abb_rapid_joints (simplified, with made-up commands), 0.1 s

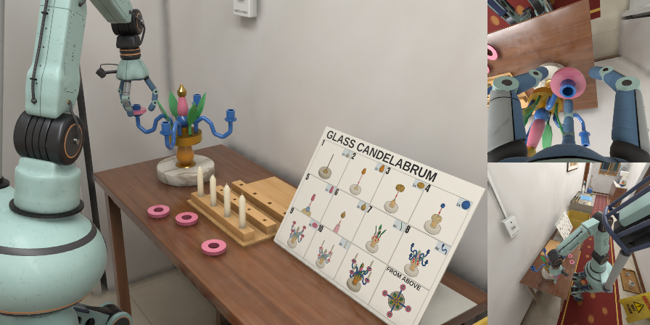R joints -33 3 112 -9 58 4, 327 203 209, -1 -4 -100, 83 56 -3, 72, tips 0 -44 146, 38 22 147, -38 22 147. Torso joints 175. Base. Camera -538 -1146 669, 65 66 -38, 71 -70 -1
MoveAbsJ [-33.4,2.7,111.6,-9.0,58.4,3.8], v10, fine, tool0;
g_MoveTo 71.5;
Set_thumb [0.0,-43.9,146.4];
Set_index [37.7,22.0,146.9];
Set_middle [-37.9,21.7,146.5];
Set_torso [175.3];
Set_base [0.0,0.0,0.0];

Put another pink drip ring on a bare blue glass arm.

MoveAbsJ [-33.5,2.2,111.1,-8.9,59.4,3.8], v20, fine, tool0;
g_MoveTo 71.8;
Set_thumb [0.0,-44.8,146.4];
Set_index [37.9,21.9,146.9];
Set_middle [-38.3,22.5,146.5];
Set_base [-0.2,-0.1,0.0];
